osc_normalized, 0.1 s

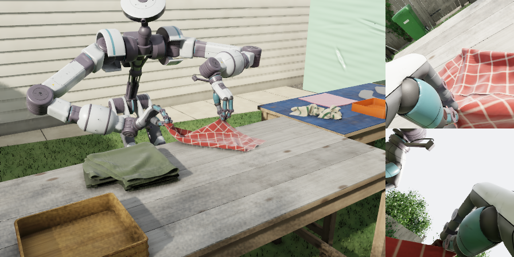R 647 -128 890, 95 26 -17, 12 21 97, 0, tips 20 51 153, 31 61 154, 6 62 155. L 714 139 885, 4 0 -100, -99 -11 -4, 0, tips 21 -48 154, 29 -64 155, 7 -61 155. Base. Camera 2004 -803 1383, -81 48 -33, 52 86 -2

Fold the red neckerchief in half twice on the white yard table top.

[-0.003, 0.012, 0.036, -0.006, 0.041, 0.000, 1.00, 0.000, 0.000, 0.000, 0.000, 0.000, 0.000, 0.000, 0.000, 0.000, -0.007, 0.012, 0.025, 0.002, -0.014, -0.014, 1.00, 0.000, 0.000, 0.000, 0.000, 0.000, 0.000, 0.000, 0.000, 0.000, 0.000, 0.000, 0.000]
